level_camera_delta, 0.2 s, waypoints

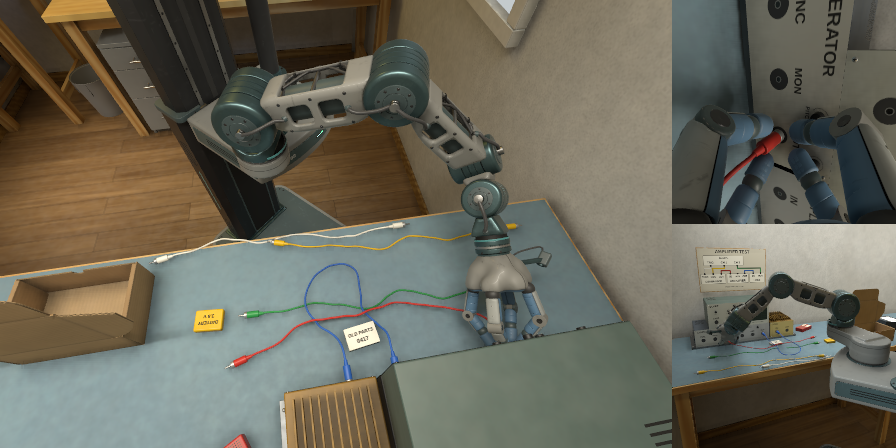R 308 598 120, 14 51 -85, -64 -61 -47, 28, tips 0 -27 158, 20 0 155, 0 19 155, -28 0 158. Base. Camera 664, -1 85 53, 100 1 0

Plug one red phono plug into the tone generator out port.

R487465523498500500513t500503499i512500504m500515504r503500500 B500500499
